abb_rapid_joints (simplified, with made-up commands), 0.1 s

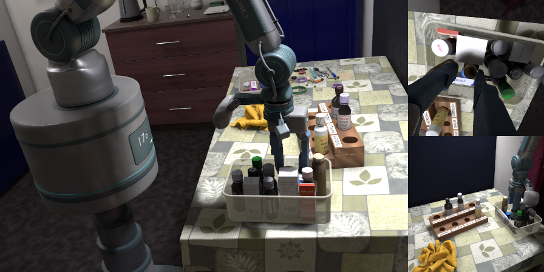R joints 11 50 109 1 22 -91, 535 -93 102, 0 0 -100, -98 17 0, 36. Torso joints 266. Base. Camera 582 -922 625, -23 86 -45, 97 18 -15
MoveAbsJ [10.5,49.7,108.6,0.6,21.8,-91.1], v10, fine, tool0;
g_MoveTo 36.4;
Set_torso [266.2];
Set_base [0.0,0.0,0.0];

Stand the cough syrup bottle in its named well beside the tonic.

MoveAbsJ [10.4,50.2,108.3,0.6,21.4,-91.0], v60, fine, tool0;
Set_base [0.0,0.1,0.0];
